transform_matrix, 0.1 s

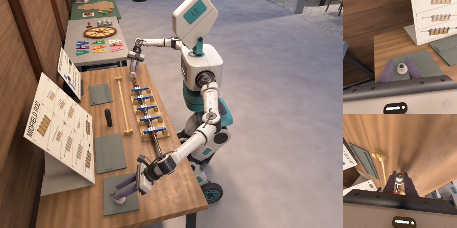R 477 -427 47, 27 61 -74, -90 -12 -42, 26. L 551 718 69, 82 -6 -58, -8 -100 0, 43. Base. Camera 405 1458 994, -10 -80 -59, -99 13 -2
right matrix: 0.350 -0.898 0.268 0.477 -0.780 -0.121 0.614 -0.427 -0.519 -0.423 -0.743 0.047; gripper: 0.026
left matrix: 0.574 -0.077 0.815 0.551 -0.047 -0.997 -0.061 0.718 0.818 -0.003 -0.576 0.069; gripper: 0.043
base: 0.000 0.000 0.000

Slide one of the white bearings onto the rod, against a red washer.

right matrix: 0.350 -0.898 0.268 0.476 -0.780 -0.121 0.614 -0.423 -0.519 -0.424 -0.742 0.046; gripper: 0.000
